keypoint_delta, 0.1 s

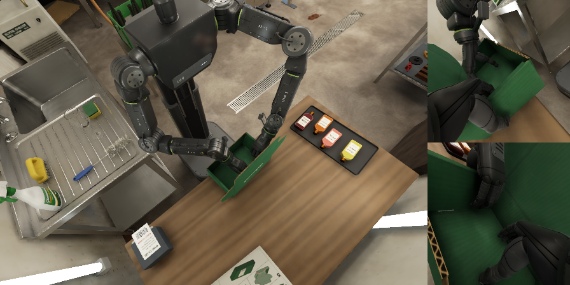R 27 931 296, 0 100 -4, 92 -1 -40, 71, tips 15 -2 105, 18 82 105, 3 81 105, -11 83 102, -23 82 89. L 126 920 385, 9 100 -2, 73 -5 68, 31, tips 13 -21 104, 17 -65 106, 4 -64 105, -10 -64 102, -23 -62 92. Base. Camera 945, -9 90 43, 99 10 0

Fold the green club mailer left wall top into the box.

R498512500503499496496499501t492502500i500500499m499501501r500500500l500500500 L504501502485500486512498511t500497499i500504499m500505499r500502500l500502500 B500500500
